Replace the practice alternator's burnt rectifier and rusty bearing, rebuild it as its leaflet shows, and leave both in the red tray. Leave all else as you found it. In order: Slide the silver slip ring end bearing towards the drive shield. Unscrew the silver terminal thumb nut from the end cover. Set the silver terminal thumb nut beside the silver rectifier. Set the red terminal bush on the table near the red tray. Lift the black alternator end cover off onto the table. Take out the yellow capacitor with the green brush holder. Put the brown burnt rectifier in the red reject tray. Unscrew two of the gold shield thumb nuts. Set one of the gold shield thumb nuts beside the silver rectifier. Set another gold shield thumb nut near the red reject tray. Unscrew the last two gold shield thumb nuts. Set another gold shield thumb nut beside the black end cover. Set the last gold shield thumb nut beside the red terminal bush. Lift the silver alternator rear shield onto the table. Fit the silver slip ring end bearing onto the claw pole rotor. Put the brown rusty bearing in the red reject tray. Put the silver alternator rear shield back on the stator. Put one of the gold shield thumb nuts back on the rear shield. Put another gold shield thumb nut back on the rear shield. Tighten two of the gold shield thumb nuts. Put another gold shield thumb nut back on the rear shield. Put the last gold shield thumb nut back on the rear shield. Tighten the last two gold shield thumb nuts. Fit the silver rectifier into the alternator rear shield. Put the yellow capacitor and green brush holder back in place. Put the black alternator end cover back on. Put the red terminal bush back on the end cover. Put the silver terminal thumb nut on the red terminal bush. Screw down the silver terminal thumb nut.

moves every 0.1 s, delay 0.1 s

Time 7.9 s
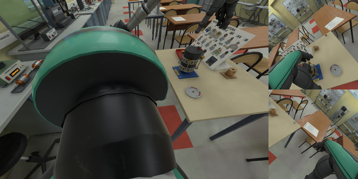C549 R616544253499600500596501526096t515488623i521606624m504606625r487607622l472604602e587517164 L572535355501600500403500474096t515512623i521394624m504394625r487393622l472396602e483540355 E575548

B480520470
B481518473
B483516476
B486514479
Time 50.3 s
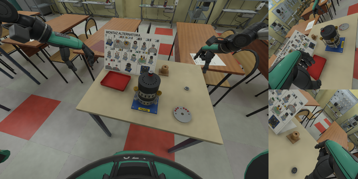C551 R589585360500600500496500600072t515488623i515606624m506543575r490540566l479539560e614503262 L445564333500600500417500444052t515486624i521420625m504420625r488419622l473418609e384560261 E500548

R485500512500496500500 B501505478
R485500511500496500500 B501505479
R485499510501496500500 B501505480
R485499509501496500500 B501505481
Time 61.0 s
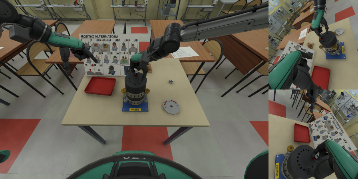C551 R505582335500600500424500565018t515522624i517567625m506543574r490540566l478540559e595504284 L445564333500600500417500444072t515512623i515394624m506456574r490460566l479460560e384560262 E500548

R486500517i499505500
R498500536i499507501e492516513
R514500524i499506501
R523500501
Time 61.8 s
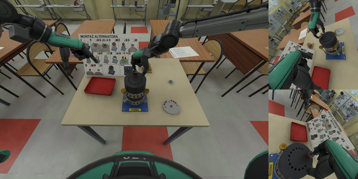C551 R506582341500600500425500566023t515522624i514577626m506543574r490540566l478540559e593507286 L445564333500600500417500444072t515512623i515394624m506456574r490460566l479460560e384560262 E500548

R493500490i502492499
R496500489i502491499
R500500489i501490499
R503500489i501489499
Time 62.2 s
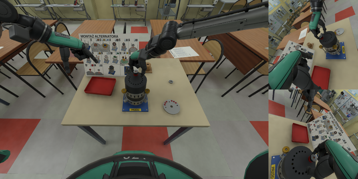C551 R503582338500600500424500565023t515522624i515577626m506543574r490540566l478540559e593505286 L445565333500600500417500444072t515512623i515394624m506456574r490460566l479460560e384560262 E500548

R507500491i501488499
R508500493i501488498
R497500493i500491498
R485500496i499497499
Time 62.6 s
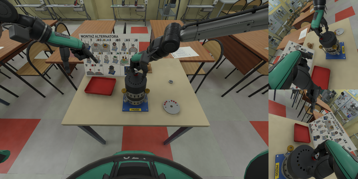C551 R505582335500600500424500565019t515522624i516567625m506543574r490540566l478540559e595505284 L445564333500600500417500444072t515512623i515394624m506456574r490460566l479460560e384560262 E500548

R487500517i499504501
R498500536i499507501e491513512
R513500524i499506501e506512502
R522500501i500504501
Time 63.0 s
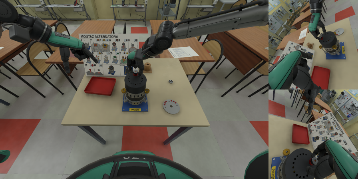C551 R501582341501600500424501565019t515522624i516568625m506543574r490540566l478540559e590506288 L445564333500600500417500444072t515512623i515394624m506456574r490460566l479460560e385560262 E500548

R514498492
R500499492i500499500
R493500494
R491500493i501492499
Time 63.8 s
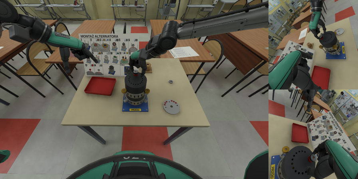C551 R503582339500600500424500566024t515522624i515577626m506543574r490540566l478540559e593506285 L445565333500600500417500444072t515512623i515394624m506456574r490460566l479460560e384560262 E500548

R507500491i501488498
R508500494i500489498
R497500494
R485500496i499498500
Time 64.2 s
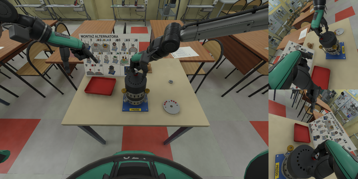C551 R505582335500600500424500565018t515522624i516566624m506543574r490540566l478540559e595505284 L445564333500600500417500444072t515512623i515394624m506456574r490460566l479460560e384560262 E500548

R486500516i499505501
R498500536i499507501
R513500524i499506501
R522500501
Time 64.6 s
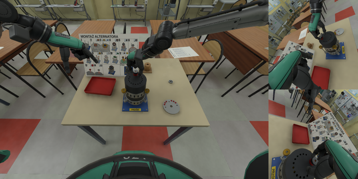C551 R501582341501600499424501565019t515522624i515568625m506543574r490540566l478540559e590506288 L445564333500600500417500444072t515512623i515394624m506456574r490460566l479460560e385560262 E500548

R514498492
R500499493
R492500493i501495500
R491500492i502493499e498501502
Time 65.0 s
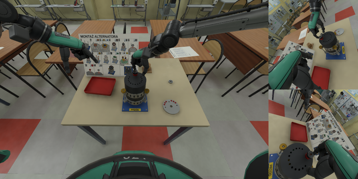C551 R506582341500600500425500566023t515522624i514577626m506543574r490540566l478540559e593506286 L445564333500600500417500444072t515512623i515394624m506456574r490460566l479460560e384560262 E500548

R493500491i502492499
R496500489i502490499
R500500488i502490499
R503500488i502489499
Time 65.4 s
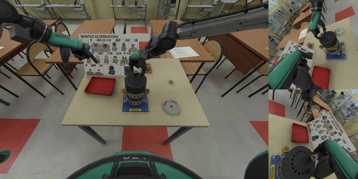C551 R503582339500600500424500565023t515522624i515577626m506543574r490540566l478540559e593506286 L445565333500600500417500444072t515512623i515394624m506456574r490460566l479460560e384560262 E500548

R507500491i501488498
R508500494i500489498
R497500494
R485500495i499499500
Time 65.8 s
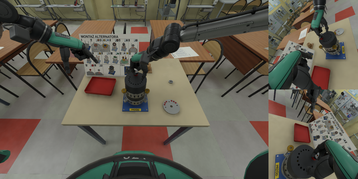C551 R505582335500600500424500565018t515522624i517566624m506543574r490540566l478540559e595505284 L445565333500600500417500444072t515512623i515394624m506456574r490460566l479460560e384560262 E500548

R487500512i499505501
R497500530i499507501
R502500525
hold
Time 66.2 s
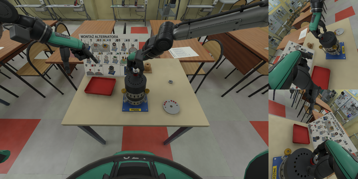C551 R501583340501600499424501565019t515522624i516569625m506543574r490540566l478540559e590506288 L445565333500600500417500444072t515512623i515394624m506456574r490460566l479460560e384560262 E500548

hold
hold
hold
hold
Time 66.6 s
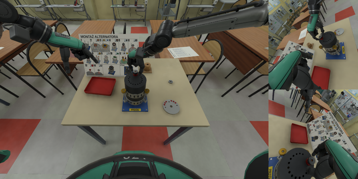C551 R501583342500600499424501565020t515522624i515571625m506543574r490540566l478540559e590506288 L445565333500600500417500444072t515512623i515394624m506456574r490460566l479460560e384560262 E500548

hold
hold
hold
R500499500
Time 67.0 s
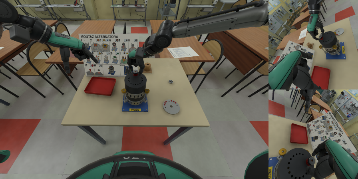C551 R501583342500600500424501565020t515522624i515571625m506543574r490540566l478540559e590506288 L445565333500600500417500444072t515512623i515394624m506456574r490460566l479460560e384560262 E500548

hold
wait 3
R501500500
R507500504
R514499506
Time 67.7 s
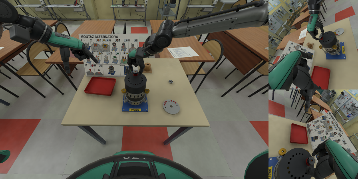C551 R502583343500600500424501565020t515522624i515571625m506543574r490540566l478540559e590506288 L445565333500600500417500444072t515512623i515394624m506456574r490460566l479460560e384560262 E500548

R515499499
R511500491
R502500491
R494500494
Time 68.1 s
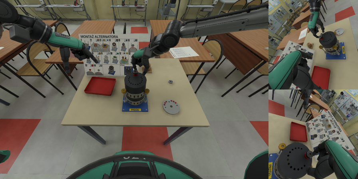C551 R507582342500600500424500565022t515522624i515575625m506543574r490540566l478540559e594507285 L445565333500600500417500444072t515512623i515394624m506456574r490460566l479460560e384560262 E500548

R492500494500499500500i501495500
R492500492i502494500
R493500490i502493500
R495500489i502491499
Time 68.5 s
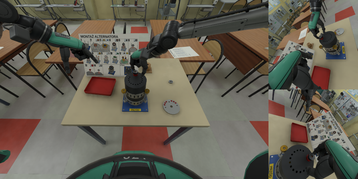C551 R504582340500600500424500565024t515522624i514577626m506543574r490540566l478540559e593506285 L445565333500600500417500444072t515512623i515394624m506456574r490460566l479460560e384560262 E500548

R499501488i502489499
R503501488i501488498
R507500491i501488498
R508500494i500489498
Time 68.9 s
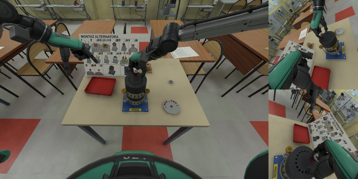C551 R504582336500600500424500565021t515522624i516573626m506543574r490540566l478540559e594505285 L445565333500600500417500444072t515512623i515394624m506456574r490460566l479460560e385560262 E500548

R498500494e500500500
R485501496e490500507
R487500516i499504501
R498499536i499506501
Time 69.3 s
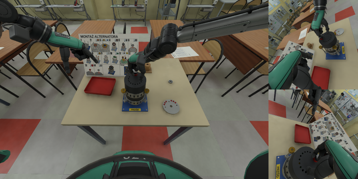C551 R501582335500600500424500565017t515522624i516564624m506543574r490540566l478540559e593505285 L445564333500600500417500444072t515512623i515394624m506456574r490460566l479460560e384560262 E500548

R513500524i499506501
R522500502i499504500
R514498492
R500499493i500499500
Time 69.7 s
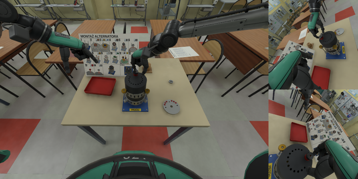C551 R506582342500600500424500565022t515522624i515574625m506543574r490540566l478540559e594507286 L445565333500600500417500444072t515512623i515394624m506456574r490460566l479460560e384560262 E500548

R493500494
R491500493i502493500
R492500490i502492499
R495500489i502491499
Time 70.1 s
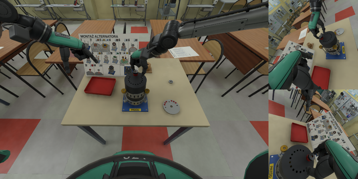C551 R504582340500600500424500565024t515522624i514577626m506543574r490540566l478540559e593506285 L445565333500600500417500444072t515512623i515394624m506456574r490460566l479460560e384560262 E500548

R500500488i502489499
R503500488i502489499
R507500491i501488498
R508501494i500488498
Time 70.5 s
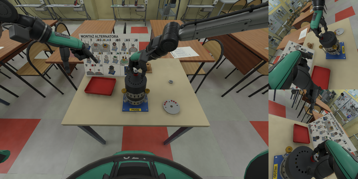C551 R504582336500600500424500565022t515522624i516573626m506543574r490540566l478540559e594505285 L445564333500600500417500444072t515512623i515394624m506456574r490460566l479460560e385560262 E500548

R497501493
R485500496i499497500
R487499517i499504501
R498499536i499507501e491512512
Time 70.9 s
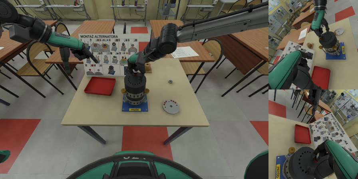C551 R501582335500600500424500565017t515522624i516564624m506543574r490540566l478540559e592504285 L445564333500600500417500444072t515512623i515394624m506456574r490460566l479460560e384560262 E500548

R513500524
R523500501i500504500
R514499492i500502500
R499499493i500499500
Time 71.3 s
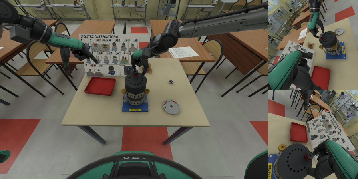C551 R506582342500600500424500565022t515522624i515575626m506543574r490540566l478540559e594507286 L445565333500600500417500444072t515512623i515394624m506456574r490460566l479460560e384560262 E500548

R492500494i500495500
R492500492i501493500
R493500490i502492499
R495500489i502490499
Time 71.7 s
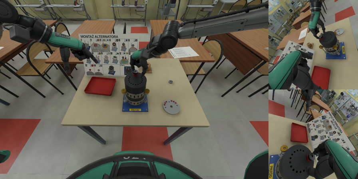C551 R504582340500600500424500565024t515522624i514578626m506543574r490540566l478540559e594506285 L445565333500600500417500444072t515512623i515394624m506456574r490460566l479460560e384560262 E500548

R499500488i502489499
R503500488i502488498
R507501491i501487498
R508501494i500488498
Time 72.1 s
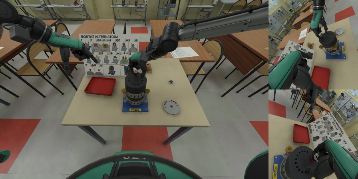C551 R504582336500600500424500565022t515522624i516573626m506543574r490540566l478540559e594505285 L445565333500600500417500444072t515512623i515394624m506456574r490460566l479460560e385560262 E500548

R497500493
R485500496
R487500517i499504501
R498499536i499506501
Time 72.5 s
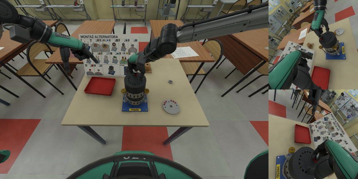C551 R501582335500600500424500565017t515522624i516564624m506543574r490540566l478540559e592504285 L445565333500600500417500444072t515512623i515394624m506456574r490460566l479460560e384560262 E500548

R513499524i499506501
R522500501i500504500
R514499492i500502500
R500499493
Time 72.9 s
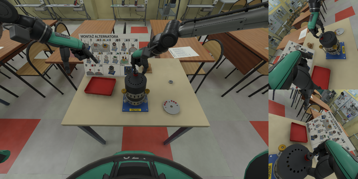C551 R506582342500600500424500565022t515522624i515575626m506543574r490540566l478540559e593506285 L445565333500600500417500444072t515512623i515394624m506456574r490460566l479460560e384560262 E500548

R493500494
R492500492i501493500
R493500490i502492500e500500500
R495500489i502490499
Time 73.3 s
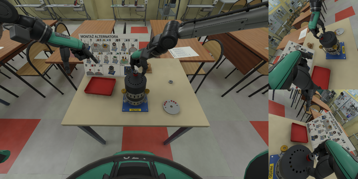C551 R504582340500600500424500565024t515522624i514578626m506543574r490540566l478540559e593505285 L445565333500600500417500444072t515512623i515394624m506456574r490460566l479460560e384560262 E500548

R499500488i502489499
R503500488i501488498
R507500491i501487498
R508500494
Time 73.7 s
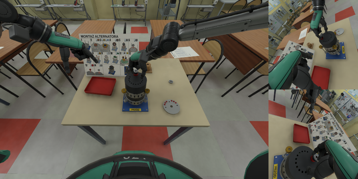C551 R504582336500600500424500565022t515522624i516574626m506543574r490540566l478540559e594505285 L445564333500600500417500444072t515512623i515394624m506456574r490460566l479460560e385560262 E500548

R498500494i500492498
R485500495i499497499
R487500513i499504501
R497499530i499507501
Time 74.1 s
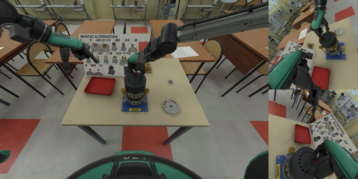C551 R501582334500600500424500565017t515522624i516564624m506543574r490540566l478540559e592504285 L445564333500600500417500444072t515512623i515394624m506456574r490460566l479460560e384560262 E500548

R502500524i499506501
R503500510i500504501
hold
Ri500501500
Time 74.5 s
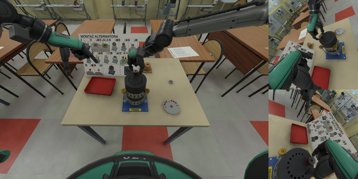C551 R501582342500600500424500565020t515522624i515571625m506543574r490540566l478540559e590506288 L445564333500600500417500444072t515512623i515394624m506456574r490460566l479460560e384560262 E500548

hold
hold
hold
hold
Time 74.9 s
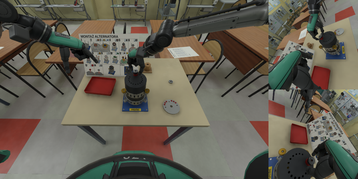C551 R501582343500600500424500565021t515522624i515572625m506543574r490540566l478540559e590506288 L445564333500600500417500444072t515512623i515394624m506456574r490460566l479460560e384560262 E500548

hold
hold
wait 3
R507500503
R514499505
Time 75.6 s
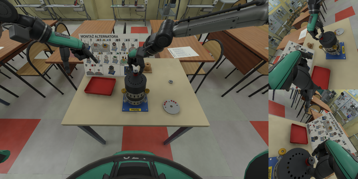C551 R502582343500600500424500565021t515522624i515572625m506543574r490540566l478540559e590506288 L445564333500600500417500444072t515512623i515394624m506456574r490460566l479460560e384560262 E500548

R515499499
R511500492
R502500491
R494500493i500497500
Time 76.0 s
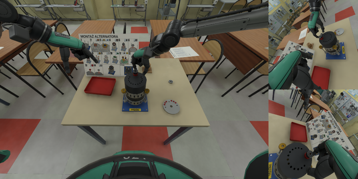C551 R507582342500600500424500565023t515522624i515576626m506543574r490540566l478540559e594506285 L445564333500600500417500444072t515512623i515394624m506456574r490460566l479460560e384560262 E500548

R492500493i501494500
R492500492500500500500i502493500
R493500490i502491499
R495500489i502489499
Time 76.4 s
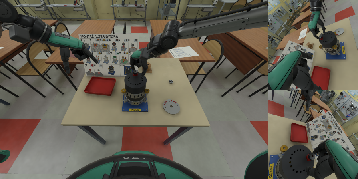C551 R504582340500600501424500566024t515522624i514578626m506543574r490540566l478540559e593505285 L445565333500600500417500444072t515512623i515394624m506456574r490460566l479460560e384560262 E500548

R499500488i502488499e503500498
R503500488i502487498e506502497
R508500491i501486498
R508501494i500488498
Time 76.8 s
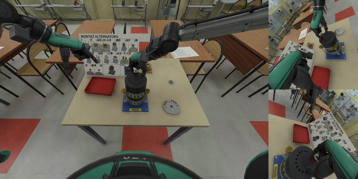C551 R504582336500600501424500565021t515522624i516572626m506543574r490540566l478540559e594505285 L445565333500600500417500444072t515512623i515394624m506456574r490460566l479460560e385560262 E500548

R497501494
R484500496i499500500
R486499517i499506501
R498499536i499507501
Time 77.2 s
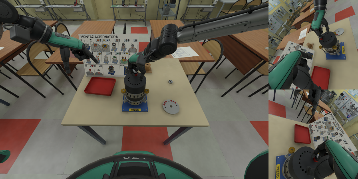C551 R501582335500600500424500565017t515522624i516564624m506543574r490540566l478540559e593504285 L445565333500600500417500444072t515512623i515394624m506456574r490460566l479460560e384560262 E500548

R513499524i499506501
R522500501
R514499492
R500499493
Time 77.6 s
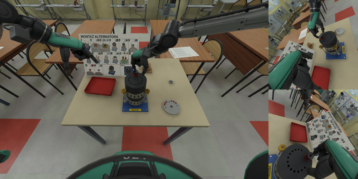C551 R506582342500600500424500565022t515522624i514575626m506543574r490540566l478540559e593506285 L445565333500600500417500444072t515512623i515394624m506456574r490460566l479460560e384560262 E500548

R493500494
R492500492i502493499
R493500490i502492499
R495500489i503490499
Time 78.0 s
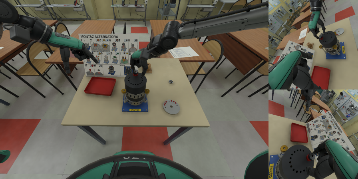C551 R504582340500600500424500566024t515522624i514578626m506543574r490540566l478540559e593505285 L445565333500600500417500444072t515512623i515394624m506456574r490460566l479460560e384560262 E500548

R499500488i502488498
R503500488i502487498
R507500491i501487498
R508500493i500488498
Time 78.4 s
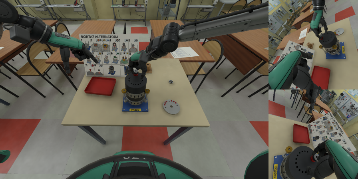C551 R504582336500600500424500565021t515522624i516573625m506543574r490540566l478540559e594504285 L445565333500600500417500444072t515512623i515394624m506456574r490460566l479460560e385560262 E500548

R497500493
R485500496i499499500e489499507
R487499517i499505501e486506512
R498499536i499507501
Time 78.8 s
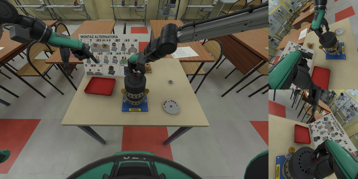C551 R501582335500600500424500565017t515522624i516564624m506543574r490540566l478540559e592504285 L445565333500600500417500444072t515512623i515394624m506456574r490460566l479460560e384560262 E500548

R513500524i499506501
R522500502
R514499492
R500499492
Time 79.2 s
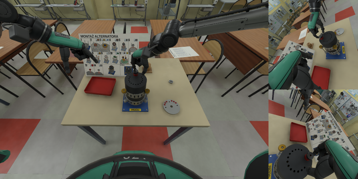C551 R506582342500600500424500565022t515522624i515574626m506543574r490540566l478540559e594506285 L445565333500600500417500444072t515512623i515394624m506456574r490460566l479460560e384560262 E500548

R493500493
R491500493i502493499
R492500490i502491499
R495500489i503490499
